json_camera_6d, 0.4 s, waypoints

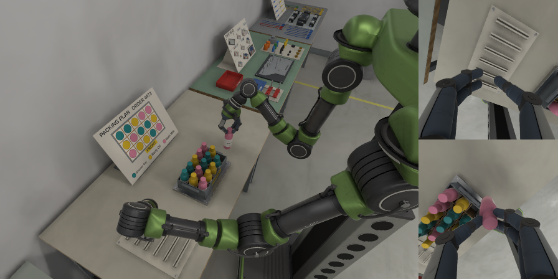R 95 -44 1179, -2 69 73, 92 -28 29, 15, tips 0 -16 144, 12 17 147, -12 16 146. L -202 316 865, -5 70 72, 12 -71 70, 19, tips 0 19 145, 12 -17 147, -12 -18 147. Base. Camera 1018, 4 -70 -71
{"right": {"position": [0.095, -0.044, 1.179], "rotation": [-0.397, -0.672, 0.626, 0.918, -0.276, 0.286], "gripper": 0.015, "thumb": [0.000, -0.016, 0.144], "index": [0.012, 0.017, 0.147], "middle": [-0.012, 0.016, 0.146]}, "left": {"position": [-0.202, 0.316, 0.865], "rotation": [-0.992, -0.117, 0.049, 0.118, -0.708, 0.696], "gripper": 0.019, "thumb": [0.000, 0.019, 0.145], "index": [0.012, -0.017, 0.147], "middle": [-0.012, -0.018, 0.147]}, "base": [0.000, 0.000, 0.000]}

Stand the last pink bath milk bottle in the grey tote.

{"right": {"position": [0.059, -0.001, 1.140], "rotation": [-0.397, -0.665, 0.632, 0.918, -0.275, 0.287], "gripper": 0.000, "thumb": [0.000, -0.003, 0.139], "index": [0.012, 0.005, 0.143], "middle": [-0.012, 0.005, 0.143]}, "left": {"position": [-0.203, 0.317, 0.865], "rotation": [-0.992, -0.117, 0.049, 0.118, -0.709, 0.695], "gripper": 0.019, "thumb": [0.000, 0.019, 0.145], "index": [0.012, -0.017, 0.147], "middle": [-0.012, -0.017, 0.147]}, "base": [0.000, 0.000, 0.000]}
